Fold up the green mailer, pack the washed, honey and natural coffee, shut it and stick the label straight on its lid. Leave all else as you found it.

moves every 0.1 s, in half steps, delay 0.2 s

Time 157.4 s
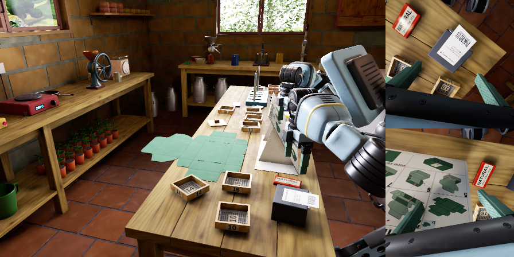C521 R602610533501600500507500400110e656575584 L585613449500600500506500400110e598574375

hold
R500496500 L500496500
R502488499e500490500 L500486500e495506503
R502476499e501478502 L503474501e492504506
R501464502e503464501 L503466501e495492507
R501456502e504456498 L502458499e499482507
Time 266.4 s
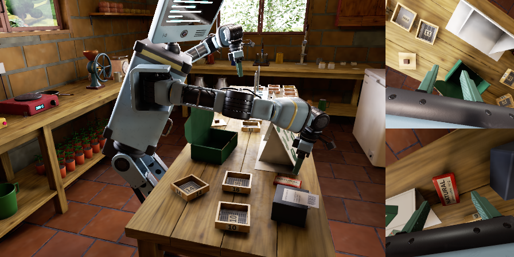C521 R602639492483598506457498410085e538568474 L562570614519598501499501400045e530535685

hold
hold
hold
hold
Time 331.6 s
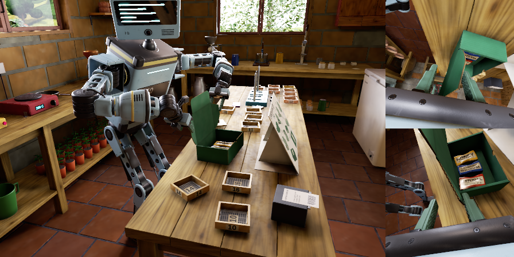C521 R493619548531570564590500456050e400574500 L527619618469570435590500457050e543565728

R539500539522500490500 L493500445480500510500
R531500541520500490500 L487498451480500510500
R523500542518500491489 L481500456482500509489
R515500540516500492500 L478500464484500508500
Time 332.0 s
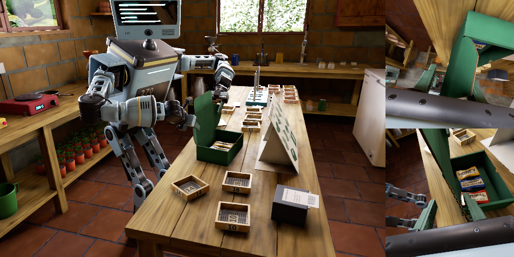C521 R501619557536557574590500456054e406581502 L526619606464558426590500456054e546570721

R508500534513500494460 L480502472487500506460e506514481
R501506529507500497460 L478506482493500503460
R501504529504500498490 L479506484496500502490
R501506533504498500490 L475506481497500504490
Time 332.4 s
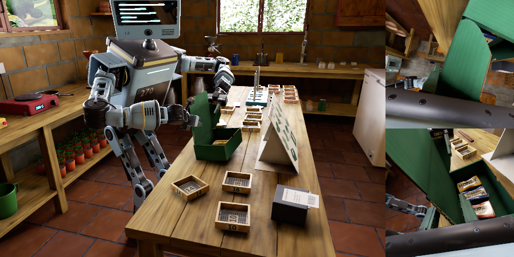C521 R503619563539548578590499456027e406584503 L522618601462548421590499456028e547572719

R501510539504498500480 L474508475497500504495
L478508477499502503488
L478508477499502503500
hold
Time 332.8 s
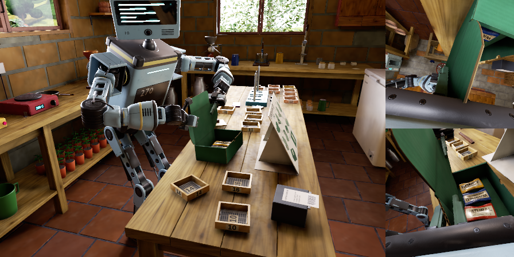C521 R501619563540548578589499455008e404584503 L521618602463548420590499457006e547572720

hold
hold
hold
hold
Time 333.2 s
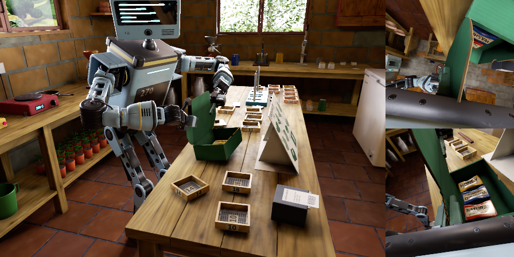C521 R501619563540548578589499455003e404584503 L521618602463548421590498457003e547572720

hold
hold
R511506537504498505500 L481506476
R517506534507498510500 L487506473502500513500
R522506532512498516500 L492508470505500520500
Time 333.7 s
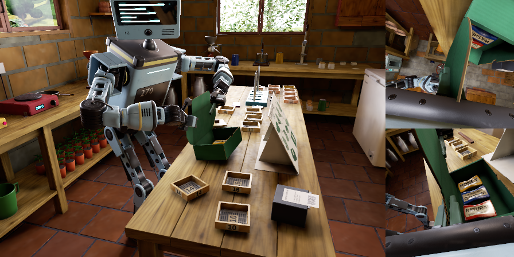C521 R501619563540548578590499456003e405584503 L521618602463548421590499457003e547572720

R531508527517498525500e557504508 L501510466510500529500
R536512525520498532500 L507514463513500536500
R538514524522500536500 L508516463515500540500
R538516524522500536500 L510518462515498540500
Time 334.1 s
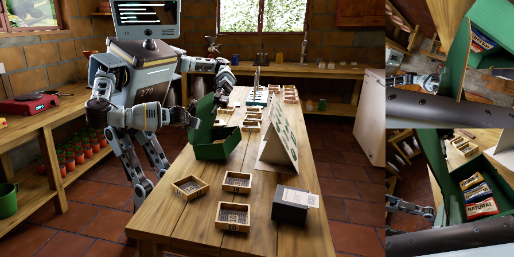C521 R505619561531547583588518457003e412584503 L524619600454548425588518457002e548576716

R538518524521500534500 L508520463514498538500e512522447
R536520525520502532500 L507522463513496536500e510524448
R535522525520502532500 L507524463513496536500e505538451
R535522527520502532500 L505524464513496536500e500552453
